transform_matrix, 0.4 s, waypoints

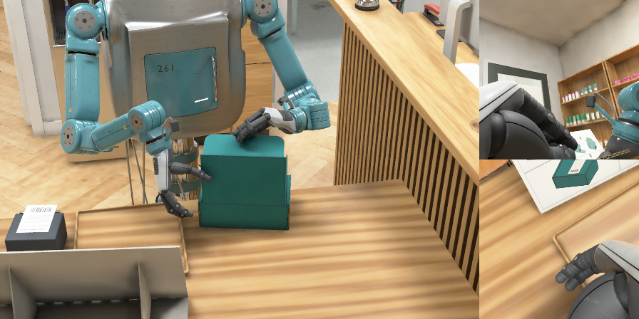R 515 -51 935, 21 78 -59, 47 -61 -64, 81, tips 15 -1 125, 21 94 126, 4 95 126. L 456 75 1050, 2 -91 -42, -55 34 -76, 0, tips 14 -42 124, 22 -51 126, 4 -52 125. Base. Camera 1937 -327 1913, -83 22 -52, 27 96 -1
right matrix: 0.858 0.467 0.213 0.515 0.139 -0.610 0.780 -0.051 0.495 -0.639 -0.589 0.935; gripper: 0.081; thumb: 0.015 -0.001 0.125; index: 0.021 0.094 0.126; middle: 0.004 0.095 0.126
left matrix: -0.832 -0.554 0.019 0.456 -0.248 0.341 -0.907 0.075 0.496 -0.759 -0.422 1.050; gripper: 0.000; thumb: 0.014 -0.042 0.124; index: 0.022 -0.051 0.126; middle: 0.004 -0.052 0.125
base: 0.000 0.000 0.000

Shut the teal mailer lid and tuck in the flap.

right matrix: 0.858 0.467 0.214 0.509 0.138 -0.611 0.780 -0.020 0.495 -0.639 -0.588 0.928; gripper: 0.080
left matrix: -0.824 -0.566 0.037 0.430 -0.263 0.323 -0.909 0.085 0.503 -0.759 -0.415 1.029; thumb: 0.015 -0.045 0.123; index: 0.021 -0.049 0.125; middle: 0.004 -0.053 0.125
